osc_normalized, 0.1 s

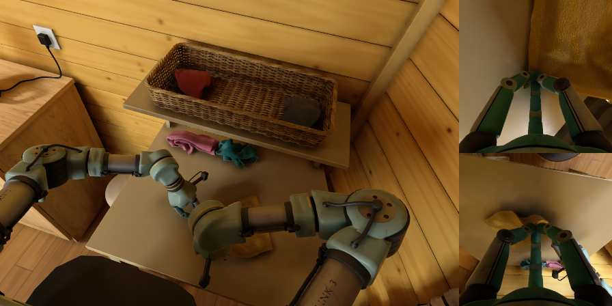R 353 -111 148, 15 3 -99, 37 93 8, 1, tips 0 -9 148, 7 5 149, -6 4 149. L 485 -12 21, -7 -46 -88, -15 -87 47, 0, tips 0 5 148, 5 -3 148, -5 -3 147. Base. Camera 118 -174 874, 60 13 -79, 29 -95 7

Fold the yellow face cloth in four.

[0.000, 0.000, 0.000, 0.000, 0.000, 0.000, 0.71, 0.000, 0.000, 0.000, 0.000, 0.000, 0.000, 0.000, 0.000, 0.000, -0.002, 0.008, 0.044, 0.000, 0.000, 0.000, 0.14, 0.000, 0.000, 0.000, 0.000, 0.000, 0.000, 0.000, 0.000, 0.000, 0.000, 0.000, 0.000]
